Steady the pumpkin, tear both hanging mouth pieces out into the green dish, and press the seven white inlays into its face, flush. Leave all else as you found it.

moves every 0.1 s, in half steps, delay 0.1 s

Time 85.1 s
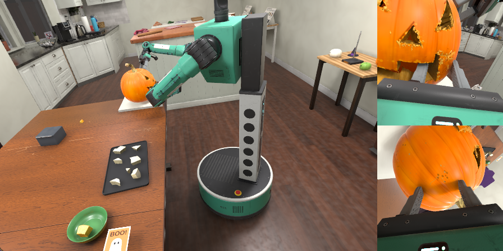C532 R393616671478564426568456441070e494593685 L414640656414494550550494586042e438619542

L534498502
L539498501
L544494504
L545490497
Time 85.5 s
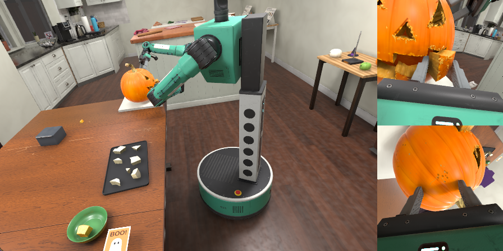C532 R393616671478564426568456442070e494593685 L422640657414493550550494586043e440620545

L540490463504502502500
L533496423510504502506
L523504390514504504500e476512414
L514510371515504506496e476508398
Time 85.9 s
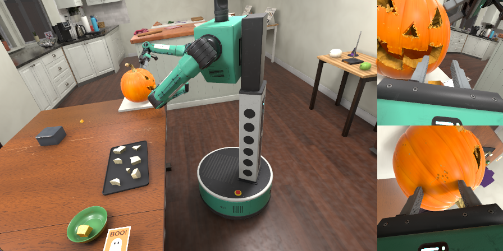C532 R393616671478564426568456442070e494593685 L429639650414492551552492585040e439622539

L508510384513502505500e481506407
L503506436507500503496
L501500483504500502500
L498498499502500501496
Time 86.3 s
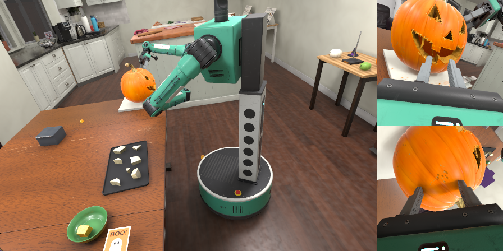C532 R393616671478564426568456441070e494593685 L431641629416485552554486583032e435623522

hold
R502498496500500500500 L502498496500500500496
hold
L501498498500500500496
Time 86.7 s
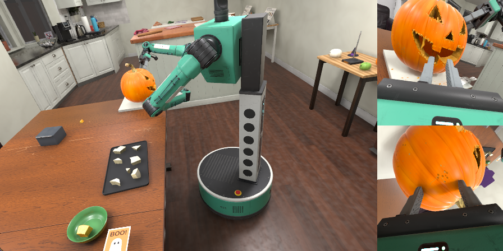C532 R393616671478564426568456441070e494593685 L431641629416485552554486583024e435623521

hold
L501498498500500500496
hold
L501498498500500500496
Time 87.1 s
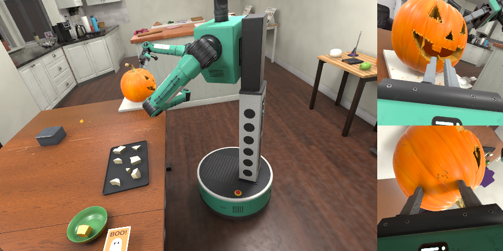C532 R393616671478564426568456442070e494593685 L431641629416485552554486583016e435623521

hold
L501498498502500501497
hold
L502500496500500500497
